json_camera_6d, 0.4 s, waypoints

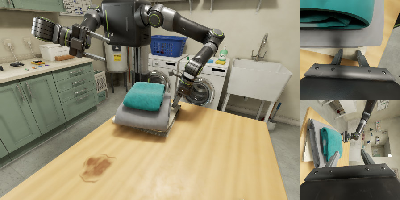R -185 -202 593, 91 22 36, 38 -79 -48, 69. L 134 16 790, -34 80 50, 25 -43 87, 46. Camera 427, 2 -89 -46
{"right": {"position": [-0.185, -0.202, 0.593], "rotation": [-0.173, -0.573, 0.801, 0.383, -0.788, -0.481], "gripper": 0.069}, "left": {"position": [0.134, 0.016, 0.790], "rotation": [-0.906, -0.419, 0.054, 0.251, -0.431, 0.867], "gripper": 0.046}}

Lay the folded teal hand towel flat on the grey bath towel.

{"right": {"position": [-0.185, -0.202, 0.591], "rotation": [-0.173, -0.574, 0.800, 0.385, -0.787, -0.481], "gripper": 0.069}, "left": {"position": [0.174, 0.009, 0.828], "rotation": [-0.920, -0.389, 0.044, 0.229, -0.442, 0.867], "gripper": 0.050}}
